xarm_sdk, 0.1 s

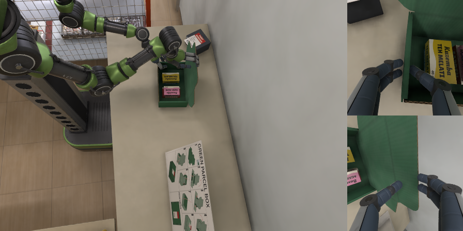R 646 -27 1099, 73 0 -68, 68 0 73, 29, tips 0 -14 145, 12 32 147, -12 32 147. L 538 122 862, 58 0 -82, 0 -100 0, 11, tips 0 15 145, 12 -12 147, -12 -12 147. Base. Camera 446 -613 2103, 10 31 -95, 100 -5 8
right.set_servo_cartesian([646.3, -27.4, 1098.5, 133.0, 0.0, 89.8])
right.set_gripper_position(197)
right.move_thumb(0.0, -14.1, 145.3)
right.move_index(11.5, 32.3, 146.8)
right.move_middle(-11.5, 32.2, 146.8)
left.set_servo_cartesian([538.5, 121.9, 861.6, 179.8, -35.1, -0.1])
left.set_gripper_position(72)
left.move_thumb(0.0, 15.4, 145.2)
left.move_index(11.5, -12.5, 146.8)
left.move_middle(-11.5, -12.4, 146.8)
base.move(0.0, 0.0, 0.0)

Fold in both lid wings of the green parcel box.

right.set_servo_cartesian([645.4, -27.6, 1096.6, 133.3, 0.1, 89.8])
right.set_gripper_position(165)
right.move_thumb(0.0, -10.0, 145.3)
right.move_index(11.5, 31.3, 146.8)
right.move_middle(-11.5, 30.6, 146.7)
left.set_servo_cartesian([538.6, 121.9, 861.6, 179.8, -35.1, -0.1])
left.set_gripper_position(25)
left.move_thumb(0.0, 13.9, 145.7)
left.move_index(11.5, -7.0, 146.8)
left.move_middle(-11.5, -7.4, 146.8)
